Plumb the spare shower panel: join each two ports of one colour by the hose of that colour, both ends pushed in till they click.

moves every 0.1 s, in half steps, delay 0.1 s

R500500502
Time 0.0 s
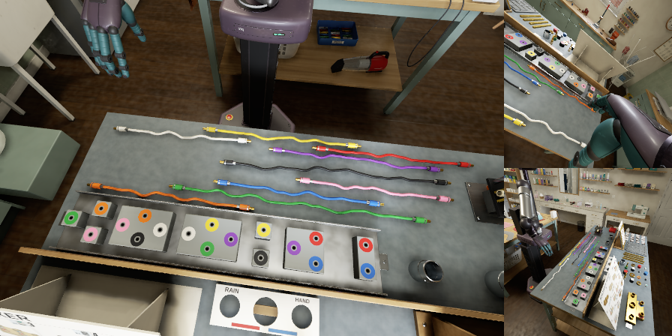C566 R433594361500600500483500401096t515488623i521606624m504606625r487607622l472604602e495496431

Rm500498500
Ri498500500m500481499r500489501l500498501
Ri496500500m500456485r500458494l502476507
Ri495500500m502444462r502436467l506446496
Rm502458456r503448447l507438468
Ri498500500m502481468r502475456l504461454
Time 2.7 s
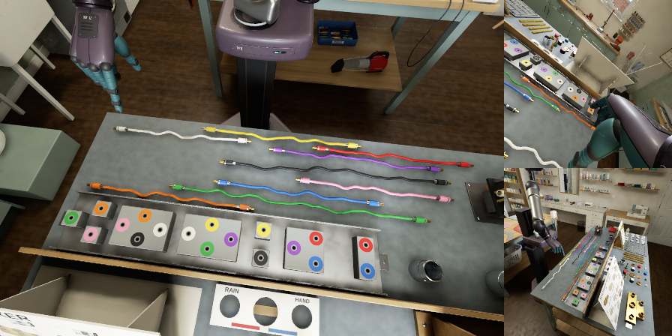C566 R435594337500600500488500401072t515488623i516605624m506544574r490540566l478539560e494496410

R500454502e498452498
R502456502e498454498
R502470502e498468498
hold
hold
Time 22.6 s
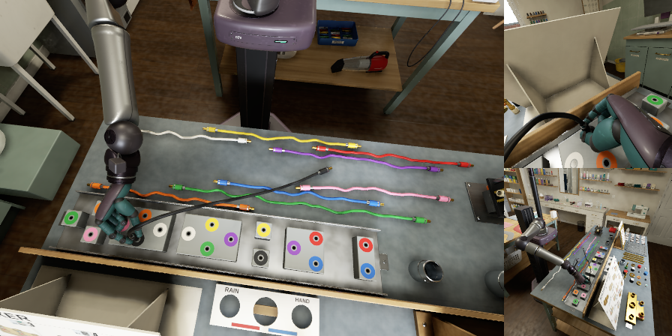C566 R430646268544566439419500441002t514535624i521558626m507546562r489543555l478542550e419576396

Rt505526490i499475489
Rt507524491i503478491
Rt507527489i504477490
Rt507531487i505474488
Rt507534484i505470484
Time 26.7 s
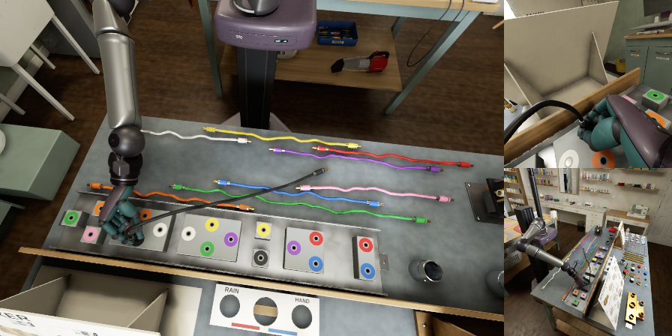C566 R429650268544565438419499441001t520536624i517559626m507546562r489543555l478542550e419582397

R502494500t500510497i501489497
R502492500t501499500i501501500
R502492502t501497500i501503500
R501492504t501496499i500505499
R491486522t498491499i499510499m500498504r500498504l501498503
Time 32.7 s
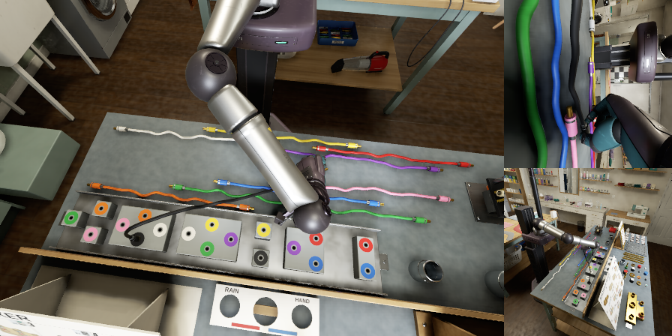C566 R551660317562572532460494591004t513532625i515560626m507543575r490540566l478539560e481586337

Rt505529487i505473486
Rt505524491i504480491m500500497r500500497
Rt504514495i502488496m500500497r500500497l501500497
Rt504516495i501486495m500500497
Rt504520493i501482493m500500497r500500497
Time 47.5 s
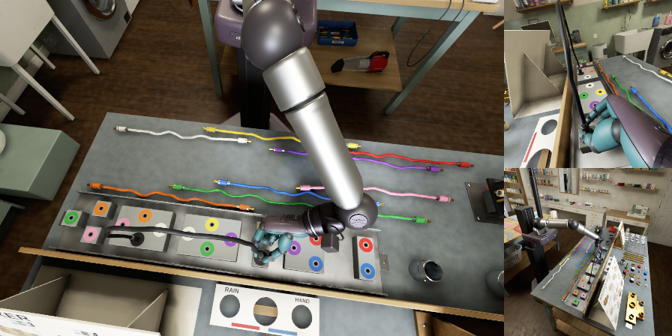C566 R508646257462569439415500553003t514534624i516559625m507545563r490543555l478542550e509563334

R502506498t502524490i504477490
R502510498
R500512500
R500512500
hold
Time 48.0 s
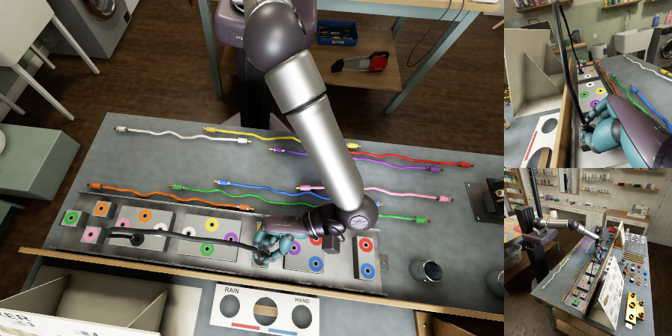C566 R508647257461569439415500553002t513535624i517559625m507545563r490543555l478542550e510564334

hold
hold
hold
R499510504
R499516504t505532485i505468483
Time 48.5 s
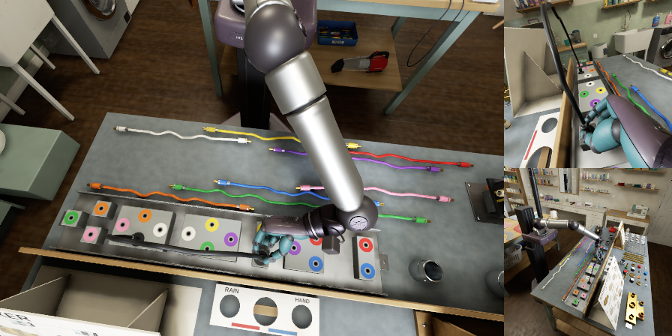C566 R508647257461569438415500553002t513535624i517559625m507545563r490543555l478542550e510565334

R500522502t505534483i506466481
R500526502t505535482i506466480
R502528502
R501532504
hold
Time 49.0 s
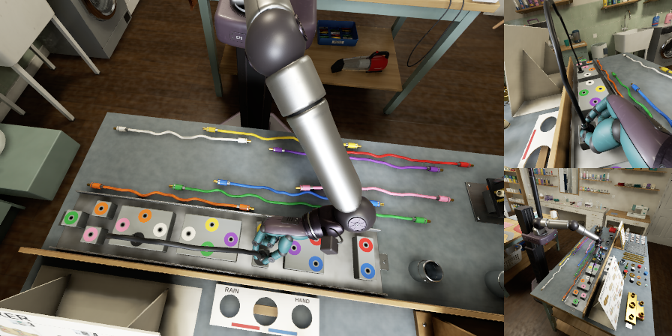C566 R508649257461568438415500553001t514536623i517559625m507545563r490543555l478542550e511567334

hold
R502524502
hold
hold
R500512502
R497500503t503526488i504472487
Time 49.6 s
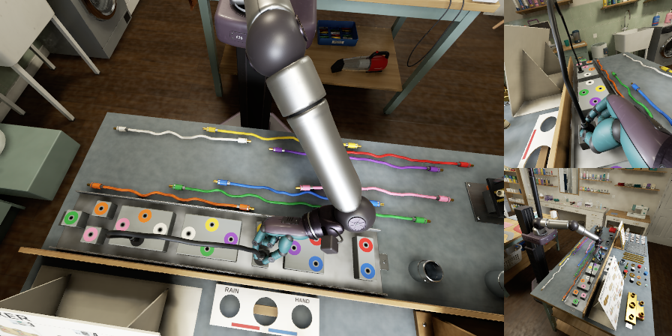C566 R508649257461568438415500553001t515536623i517559625m507545563r490543555l478542550e511567334

R497494503t501509497i501490497
R497490503t500499500i500501500
Rt500497500i499503500
R501490506t501496500i500505500
R511488523t501491500i499508500m500499505r500498504l500498504
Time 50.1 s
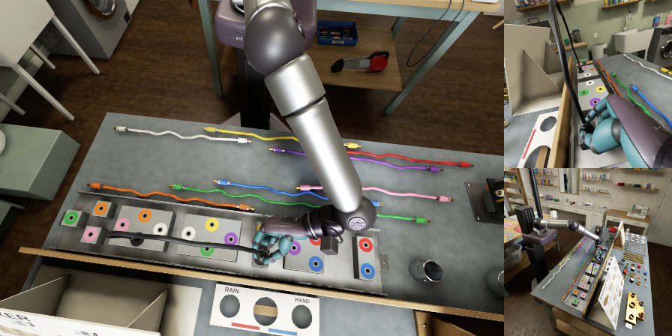C566 R508648257462569439415500553005t514533624i516562625m507545563r490543555l478542550e510565334

R525484545500498500500t501492501m500499506l500499503
R532484559509486496500t500495501i499503500m499500506r500498507l501498506
R533482561521470490500m499500506l500499502
R529486554532458487500m500500502r500500502l501498503
R524488547536450486500m500500502r500500502l501499503
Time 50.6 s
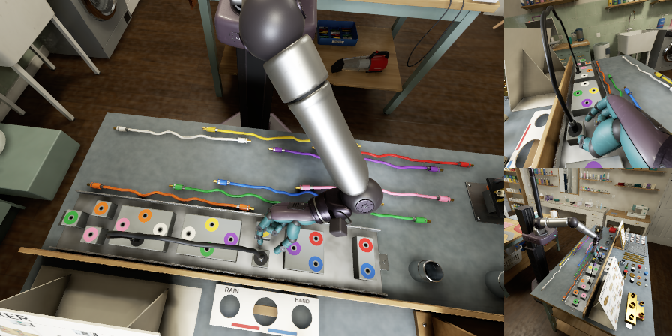C566 R513645265468573439411499546016t515525624i515569625m506544570r490541562l478540556e507557335

R522492540540446487500m500500502r500500502
R521492536542444489500t500501500m500500503r500499503l500500503
R519494533545444494500t501510498i501491498m500500502r500500501l500501501
R520494531544444498500t500502500i500497500m500500502r500500502l500500501
R518496529543444502500t501514496i501487496m500500499r500500499l500500499
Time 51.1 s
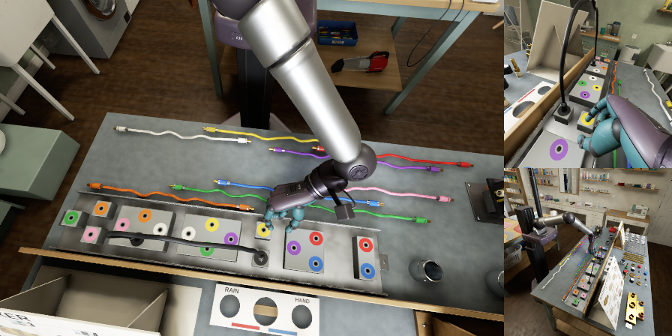C566 R520644274496590457400499508013t515527624i516567625m506544573r490540565l479539559e496544339

R520496527544444504500t499498501i499503501m500500501r500500501l501500500
R521496525543444508500t499496501i499503501
R523498526542444512500l500500501
R523498526540444515500t500496501
R523500526539444519500
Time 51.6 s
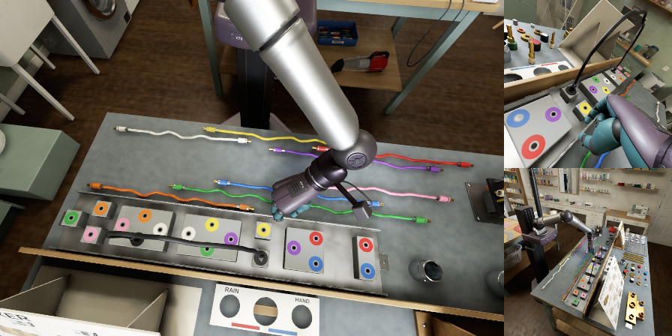C566 R525644281503599489406499466010t515529624i515565625m506544574r490540566l479539559e492540341

R525500526536444523500
R526500529535444526500
R526500529533446528500
R528502531530446531500
R528502531527444533500
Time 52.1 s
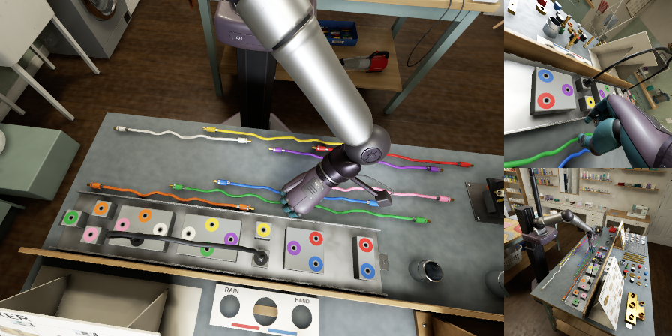C566 R530644288485598514428499430012t515527625i515565625m506544574r490540566l478539560e497540340

R529502533524444536500
R531502536520444537500e548508497
R532504540518444539500
R533506543515444540500
R533508544511446542500
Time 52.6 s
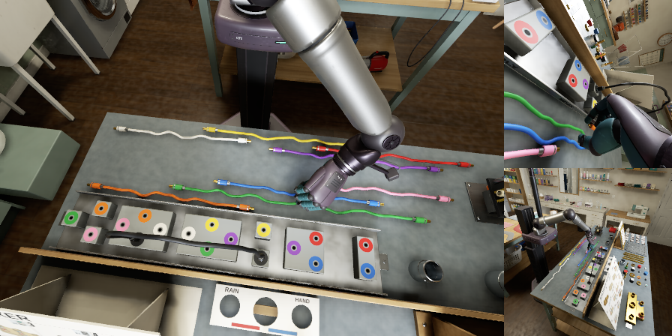C566 R535645295452586518464499407012t515527625i515565625m506544574r490540566l478539560e507541340

R534510547507448541500
R532514546504454536500
R529522542503468523500
R523530534501484513500
R512524521
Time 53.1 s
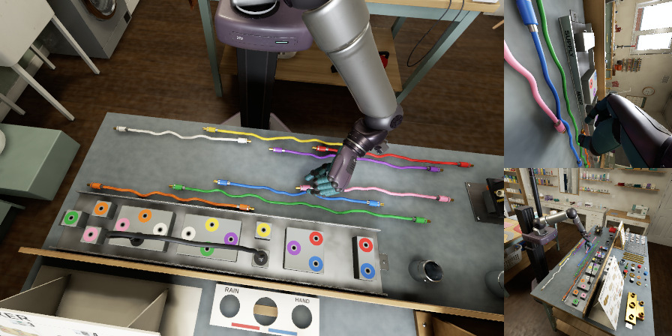C566 R542647303427568500500500400012t515527625i515565625m506544574r490540566l478539560e521543341

hold
hold
hold
R497522505492498500500
R496546507485498501500
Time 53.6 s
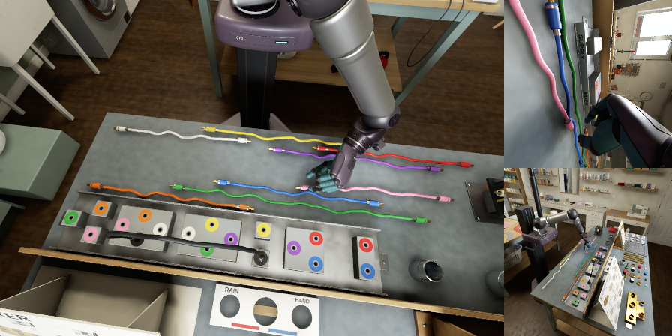C566 R543650306425566498502500400012t515527625i515565625m506544574r490540566l478539560e523545341

R496558507487498501500
R497550503
R498532500
R497514497
R498506498
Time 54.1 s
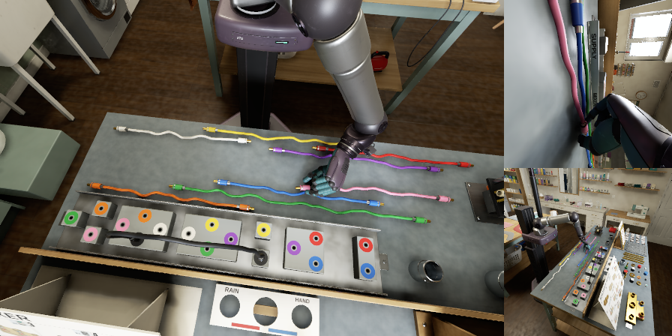C566 R543660306425565493503493400011t515527625i515564625m506544574r490540566l478539560e528553340

R498506500500500500500t500507500i500497501
Ri500498501
Rt500507500i500497501
Rt500506499i500495500
Rt501508497i501493498m500500499l501500499
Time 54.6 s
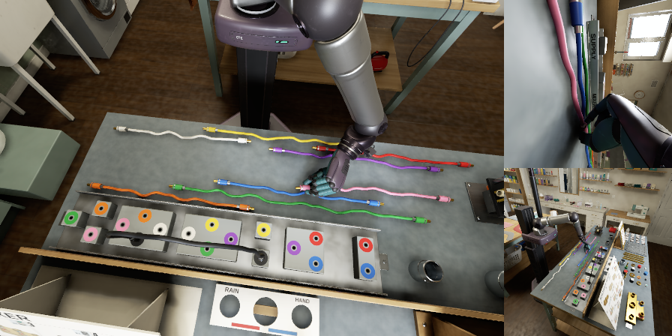C566 R543659305424565492503492400004t515533625i515561626m506544574r490540566l478539560e528553340

Rt502521493i503481493m500500497r500500497l501500498
Rt504531487i506471486l501500497
Rt504532486i506469485m500500497r500500497
Rm500500497r500500497l501500497
Rm500500497r500500497
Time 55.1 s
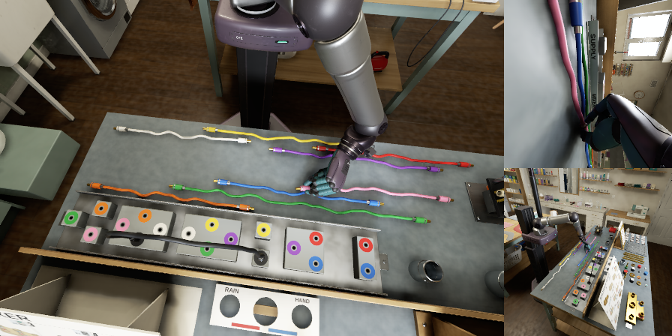C566 R543659305424565492503492400000t513536624i516560626m506544572r490540563l479539557e528553340

Rm500500497l501501498
Rm500500497r500500497l500500498
hold
Rm500500497r500501497l500500498
hold
Rm500500497r500501498l500501498
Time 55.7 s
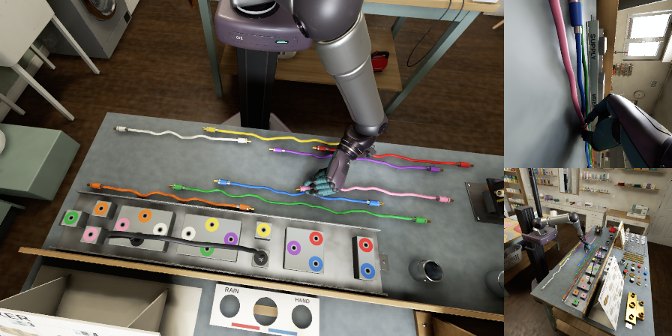C566 R543659305424565492503492400000t511537624i516560626m507544566r490541558l479539553e528553340

hold
hold
R498498502500500500500m500501498r499501499l500501499
hold
hold
hold
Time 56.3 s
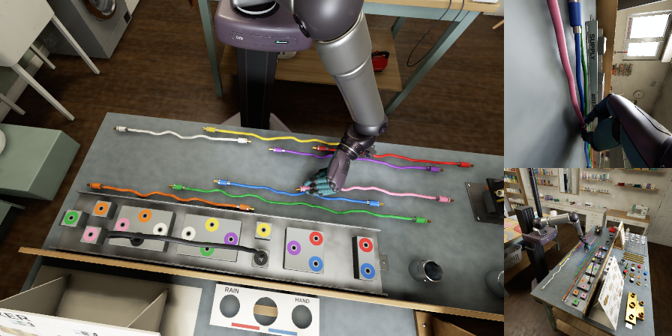C566 R543659305424565492503491400000t511537624i516559626m507545562r490542556l478541551e529553340

R498498502500500500500
hold
hold
hold
hold
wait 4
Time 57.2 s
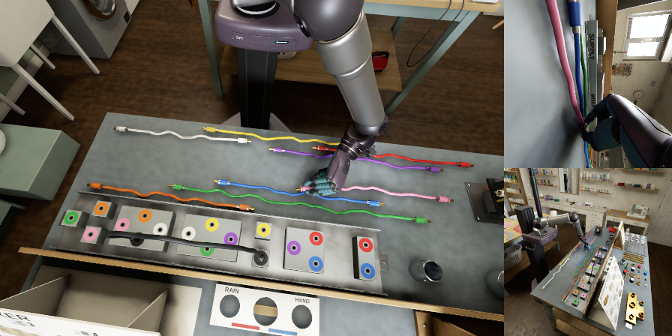C566 R543659305424565492503491400000t511537624i516559626m507545562r490542556l478541551e529553340

Rt507528487i505471486m500500501r500501500l500501500
Rt506517493i503482492m500499504r500500502l500500502
Rt504500499i500498498m500497506r500499506l501498507
Rt504491501i499506500m499499509r500498509l501498505
R500498502t503491500i499507500l500499503
Rt502492501i499507501m500500505l500500502
Rt500497500m500500502r500500502
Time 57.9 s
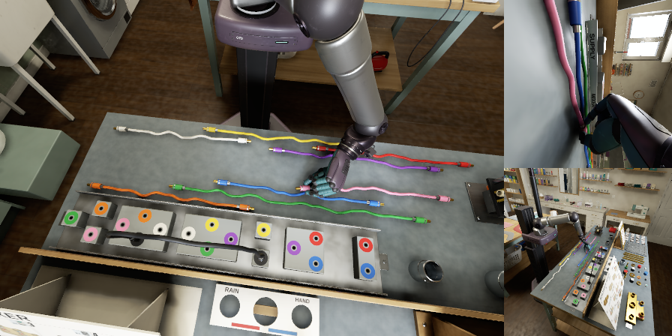C566 R543659305424565492503491400008t515530624i516563625m506543571r490540564l478539556e529553340

Ri499500500m500500502
Rt500501500i500499500l501500502
Rt500501500
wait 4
R497494503502500498500
R497478505507500497500
R497464505511500498500
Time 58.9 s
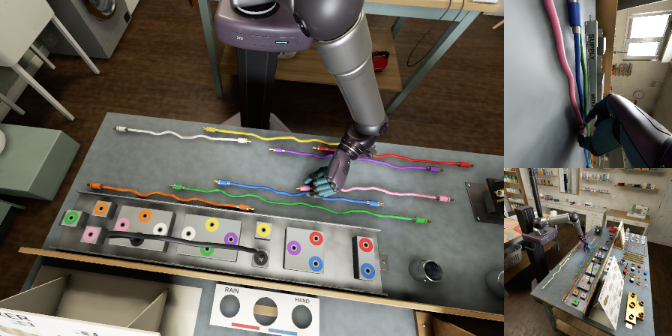C566 R543659305424565492503492400012t515528624i515566626m506543574r490540566l479539559e528553340

R499452506513500499500
R499456506512500501500
R499470504
hold
hold
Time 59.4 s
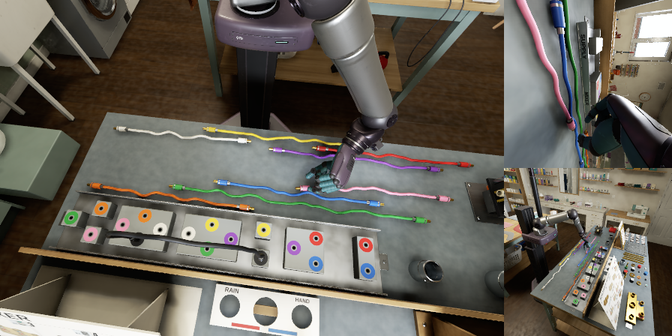C566 R543651306425566497503499400012t515528624i515566626m506543574r490540566l479539559e524545341

hold
R504492501500498490500t500503499i500496499
R508486500501494478500t501512497i502487497m500500498r500500498l500500499
R512480501501490461500t500505499i501494499m500500499r500500499l500499500
R512480501503488449500t501514496i502487496m500500498r500500497l500500498
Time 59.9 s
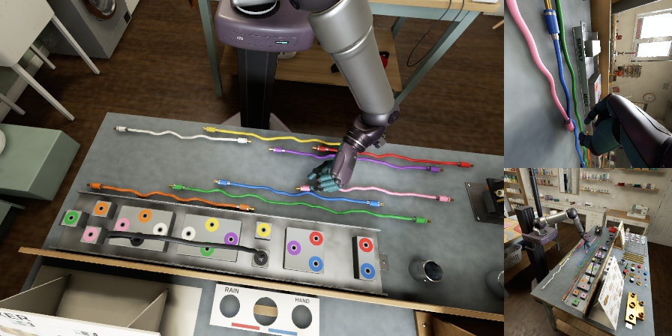C566 R544649305430571496505500400002t516534623i516559624m506543573r490540566l479539559e522543341

R515480499506486440500t499499500i499500500m500500501r500500501l500500501
R515478499507486436500t499494502i498507502e386456513
R518478500508486438500t499491503i498510503m500500502
R520482501507486444500
R525498498505490462500
